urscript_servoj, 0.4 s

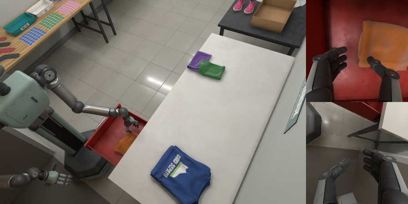R joints 1 48 -13 125 -72 -39 97, 447 -225 912, 40 28 -87, 86 20 46, 32, tips 0 -25 145, 23 23 147, 0 24 147, -23 23 146. L joints 14 -5 27 76 9 -77 53, 545 361 727, 19 -7 -98, -2 -100 6, 51, tips 0 35 145, 23 -33 147, 0 -34 147, -23 -34 147. Torso joints 829. Base. Camera 1259 -23 2266, -39 38 -84, 83 54 -14
servoj([0.0252, 0.8438, -0.2283, 2.1850, -1.2493, -0.6850, 1.6971]) # right
rq_move(191) # right
set_thumb([0.000, -0.025, 0.145]) # right
set_index([0.023, 0.023, 0.147]) # right
set_middle([0.000, 0.024, 0.147]) # right
set_ring([-0.023, 0.023, 0.146]) # right
servoj([0.2399, -0.0848, 0.4799, 1.3247, 0.1607, -1.3524, 0.9307]) # left
rq_move(152) # left
set_thumb([0.000, 0.035, 0.145]) # left
set_index([0.023, -0.033, 0.147]) # left
set_middle([0.000, -0.034, 0.147]) # left
set_ring([-0.023, -0.034, 0.147]) # left
set_torso([0.829])
set_base([0.000, 0.000, 0.0000])

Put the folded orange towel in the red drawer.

rq_move(192) # right
set_index([0.023, 0.023, 0.146]) # right
set_ring([-0.023, 0.024, 0.146]) # right
servoj([0.1800, -0.0786, 0.3897, 1.4663, 0.2213, -1.4333, 0.9625]) # left
set_middle([0.000, -0.034, 0.146]) # left
set_base([0.000, 0.000, -0.0001])
